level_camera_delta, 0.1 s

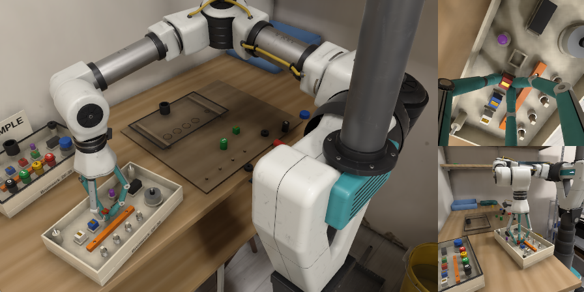R -253 667 560, -3 100 -1, 83 2 -56, 11, tips 0 -22 200, 6 3 199, -6 4 200. Base. Camera 711, 0 64 77, 100 0 0

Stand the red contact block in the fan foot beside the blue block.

R501501500500500500498t500497500i499500500m500499500
